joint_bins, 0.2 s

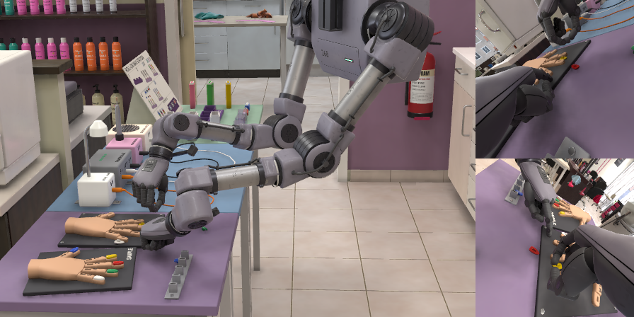R joints 16 -10 90 15 -77 -40, 547 -132 45, 1 2 -100, 75 66 2, 0, tips 16 38 109, 22 55 109, 5 43 74, -11 40 66, -27 37 59. L joints 29 -10 59 40 -67 -67, 581 25 -8, 4 -26 -97, -45 86 -25, 0, tips 27 -83 88, 28 -121 116, 5 -41 64, -11 -37 59, -27 -37 55. Torso joints 498. Base. Camera 1002 1588 739, -36 -89 -30, -92 38 -2

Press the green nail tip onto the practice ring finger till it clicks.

128 128 128 128 128 128 0 128 128 128 128 128 128 128 128 128 128 128 128 128 128 128 128 128 128 128 128 128 0 128 128 128 128 128 128 128 128 128 128 128 128 128 128 128 128 128 128 128
